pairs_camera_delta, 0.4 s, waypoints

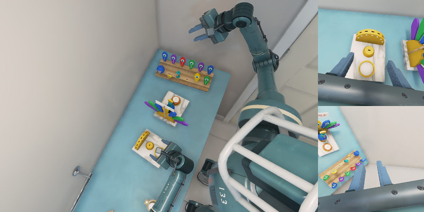R 140 -281 880, -61 4 79, -58 -70 -41, 28. L -4 203 1054, -49 -12 87, 63 -74 25, 78. Base. Camera 1163, -4 -37 -93

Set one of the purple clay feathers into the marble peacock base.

R: position x=+9 y=+3 z=+41 rotation rx=+4.4 ry=+8.0 rz=-14.8 | L: position x=+4 y=+14 z=+34 rotation rx=-2.3 ry=-1.0 rz=-3.5
